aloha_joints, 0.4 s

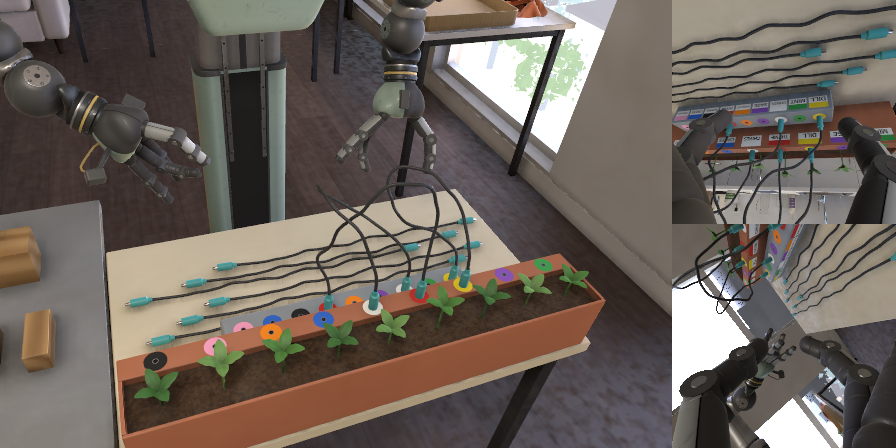R joints 81 89 -99 127 -23 22 -93, 455 -203 240, 32 82 -48, -54 -26 -80, 27, tips 0 -23 145, 23 101 131, 0 21 147, -23 102 130. L joints 109 47 -120 140 -60 -31 68, 454 156 174, 46 -15 -88, 31 95 0, 96, tips 0 59 145, 23 -103 129, 0 -54 146, -23 -103 129. Torso joints 749. Base. Camera 1162 -278 711, -70 32 -64, 36 93 7
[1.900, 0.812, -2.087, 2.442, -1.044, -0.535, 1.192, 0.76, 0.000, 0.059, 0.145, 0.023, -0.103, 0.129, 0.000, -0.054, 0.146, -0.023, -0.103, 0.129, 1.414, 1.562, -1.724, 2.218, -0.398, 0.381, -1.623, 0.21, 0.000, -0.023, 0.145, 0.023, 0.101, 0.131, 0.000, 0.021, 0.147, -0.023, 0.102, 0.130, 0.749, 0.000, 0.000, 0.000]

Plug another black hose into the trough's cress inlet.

[1.966, 1.034, -2.134, 2.407, -0.996, -0.335, 0.675, 0.54, 0.000, 0.048, 0.145, 0.023, -0.102, 0.129, 0.000, -0.035, 0.135, -0.023, -0.102, 0.130, 1.402, 1.520, -1.734, 2.189, -0.381, 0.451, -1.799, 0.22, 0.000, -0.023, 0.145, 0.023, 0.103, 0.128, 0.000, 0.022, 0.147, -0.023, 0.103, 0.128, 0.749, 0.000, 0.000, 0.000]
